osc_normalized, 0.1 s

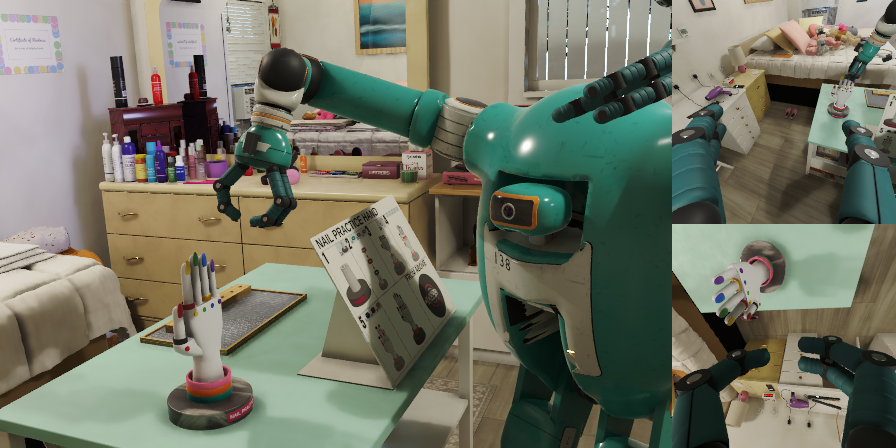R 489 -249 335, 35 0 -94, -42 89 -16, 27, tips 0 -23 130, 12 22 131, -12 22 131. L 355 230 509, 73 -57 -37, -65 -74 -15, 126, tips 0 75 145, 12 -74 147, -12 -74 147. Base. Camera 969 648 564, -57 -79 -23, -80 59 -5

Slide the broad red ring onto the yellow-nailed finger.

done
